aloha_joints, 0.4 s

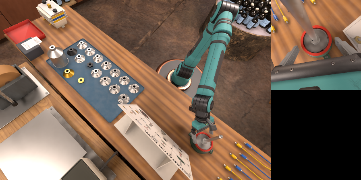R joints -39 -2 112 39 46 114, 506 495 69, 7 64 -76, 99 -11 0, 110. Base. Camera 961 377 874, -31 -35 -88, -84 53 8
[-0.686, -0.040, 1.957, 0.676, 0.803, 1.996, 1.00, 0.000, 0.000, 0.000]

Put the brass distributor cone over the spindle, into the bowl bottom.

[-0.534, -0.167, 1.998, 0.644, 0.892, 2.030, 1.00, 0.000, 0.000, 0.000]
